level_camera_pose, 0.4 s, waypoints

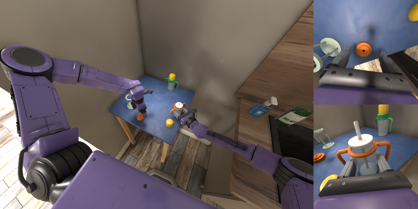R 145 604 421, -48 24 85, 87 0 49, 57. L -98 574 389, 5 100 4, 48 1 -88, 85. Base. Head 22 52. Camera 649, 0 79 61, 100 0 0
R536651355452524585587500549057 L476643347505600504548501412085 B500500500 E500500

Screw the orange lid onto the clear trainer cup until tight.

R536651355452524585587500549050 L472645347500600500544500410085
